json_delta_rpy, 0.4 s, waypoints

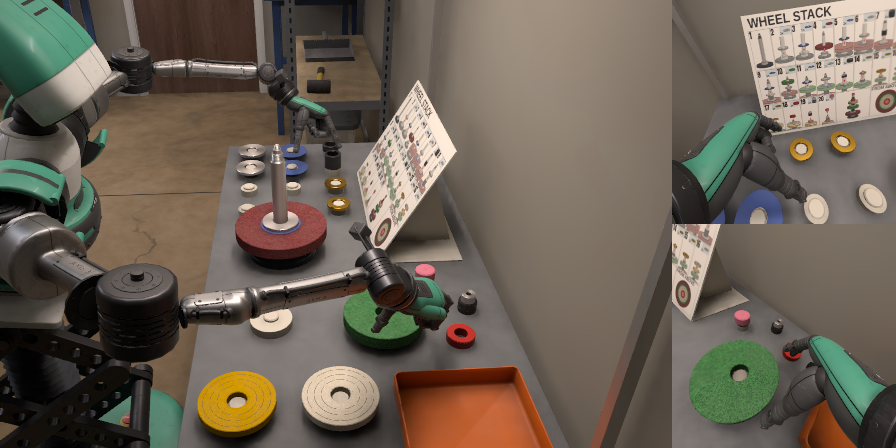R 670 -286 862, -7 34 -94, 98 20 0, 96, tips 15 -12 123, 24 105 124, 6 106 125, -10 40 66, -21 39 60. L 639 369 893, 1 -49 -87, -100 -2 0, 68, tips 15 10 124, 15 -103 125, 6 -43 74, -10 -40 66, -22 -39 59. Base. Camera 371 -1066 1574, 18 83 -53, 98 -21 0

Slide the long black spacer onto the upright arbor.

{"right": {"position": {"x": 0.1, "y": 0.1, "z": 0.0}, "thumb": {"thumb_x": 0.6, "thumb_y": -0.4, "thumb_z": 0.4}, "index": {"index_x": -0.1, "index_y": 0.0, "index_z": 0.2}, "middle": {"middle_x": -0.5, "middle_y": 0.0, "middle_z": 0.0}, "ring": {"ring_x": 0.0, "ring_y": 0.1, "ring_z": 0.0}, "little": {"little_x": 0.2, "little_y": 0.0, "little_z": 0.2}}, "left": {"position": {"x": 48.6, "y": 95.5, "z": -13.4}, "rotation": {"roll": 0.5, "pitch": -0.1, "yaw": 15.0}, "thumb": {"thumb_x": 0.0, "thumb_y": -0.8, "thumb_z": -0.3}, "index": {"index_x": -0.4, "index_y": 0.7, "index_z": 0.0}, "middle": {"middle_x": 0.0, "middle_y": -0.2, "middle_z": -0.3}, "ring": {"ring_x": -0.1, "ring_y": 0.0, "ring_z": 0.1}, "little": {"little_x": 0.2, "little_y": 0.1, "little_z": 0.0}}, "base": {"forward": 0.1, "left": 0.0, "turn_left": 0.0}}
